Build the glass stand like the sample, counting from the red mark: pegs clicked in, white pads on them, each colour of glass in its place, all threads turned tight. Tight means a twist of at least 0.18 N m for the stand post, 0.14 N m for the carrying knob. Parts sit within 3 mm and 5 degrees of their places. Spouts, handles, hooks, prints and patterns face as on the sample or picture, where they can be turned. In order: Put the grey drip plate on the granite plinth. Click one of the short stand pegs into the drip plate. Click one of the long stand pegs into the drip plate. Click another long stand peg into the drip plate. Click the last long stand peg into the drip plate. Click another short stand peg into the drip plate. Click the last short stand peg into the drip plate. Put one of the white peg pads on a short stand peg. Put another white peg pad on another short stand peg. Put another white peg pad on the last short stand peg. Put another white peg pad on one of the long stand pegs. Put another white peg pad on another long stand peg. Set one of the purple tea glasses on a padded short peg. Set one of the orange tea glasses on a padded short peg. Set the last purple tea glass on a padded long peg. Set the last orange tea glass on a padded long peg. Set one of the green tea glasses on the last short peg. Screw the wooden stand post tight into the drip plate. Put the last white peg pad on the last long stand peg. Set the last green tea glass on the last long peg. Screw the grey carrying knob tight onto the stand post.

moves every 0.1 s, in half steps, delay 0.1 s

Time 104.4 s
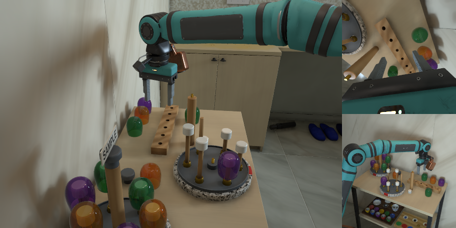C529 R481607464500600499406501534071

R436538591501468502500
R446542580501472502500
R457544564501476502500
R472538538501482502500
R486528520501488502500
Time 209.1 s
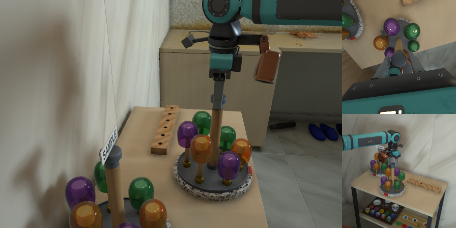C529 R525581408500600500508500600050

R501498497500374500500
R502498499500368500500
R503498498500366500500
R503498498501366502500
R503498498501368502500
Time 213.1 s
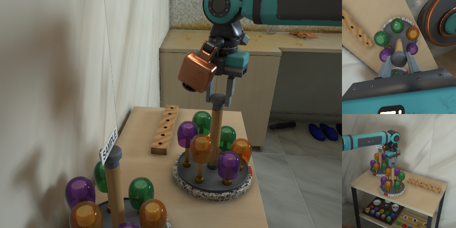C529 R525581408500600500568500427038

R501498497500632500500
R501498497500632500500
R499498498500632500500
R499496498500632500500
R499496498501634502500
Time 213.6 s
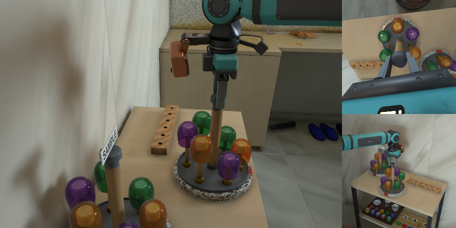C529 R525581408501600500472500404038

R499496498501634502500
R500496500501634502500
R500496500501632502500
R500496500501632502500
R500496500501632502500
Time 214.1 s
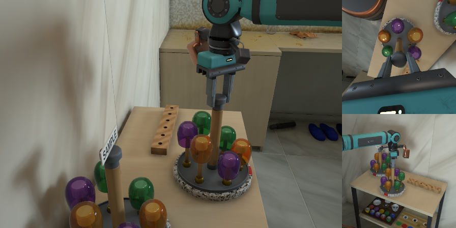C529 R525581408500600500406500466038

R500496500501634502500
R500496500501634502500
R500496500502634499500
R500496500502632499500
R502496499500632500500
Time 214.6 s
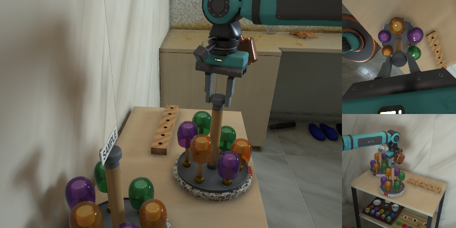C529 R525581408500600500423500564038

R502496499501632502500
R502496499500634500500
R502496499500630500500
R502496499500610500500
R502496499500584500500
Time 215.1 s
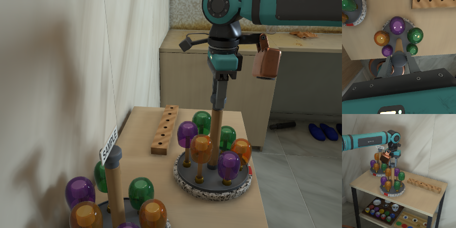C529 R525581408500600500519500598038

R502496499500550500500
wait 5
R503494498
hold
hold
R503494498502500499512
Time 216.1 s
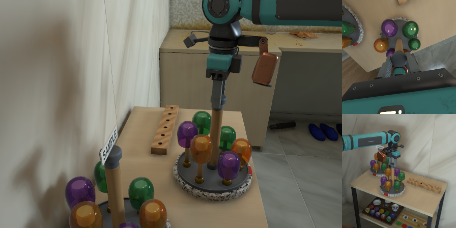C529 R525581408500600500534500594038

R503494498502496499500
R502496499500476500500
R502498499500450500500
R502498499500416500500
R501498497500390500500
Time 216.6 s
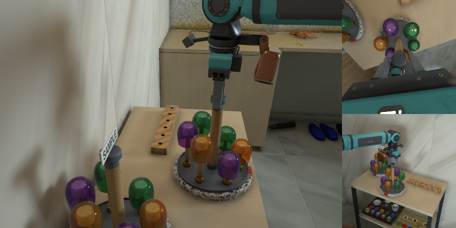C529 R525581408500600500515500599050

R501498497500374500500
R502498499500368500500
R503498498500368500500
R503498498501368502500
R502498499501368502500
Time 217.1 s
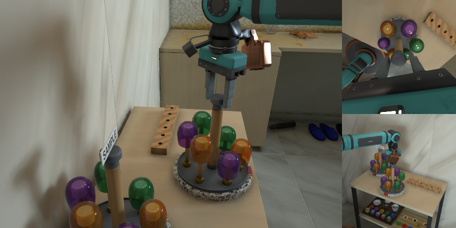C529 R525581408500600500426501567050

R502496499501366502500
R502496499500366500500
R502498496500366500500
R503498498500368500500
R503498498501368502500
